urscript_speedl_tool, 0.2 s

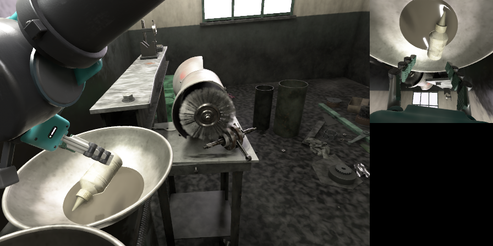R -215 240 366, 15 78 60, -91 -13 40, 80. Camera 1206, -3 46 89, 100 7 0

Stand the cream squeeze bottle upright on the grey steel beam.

speedl(in_tool([0.109, 0.033, 0.037, -0.09, -0.14, -0.16]), a=5)
rq_move(80)
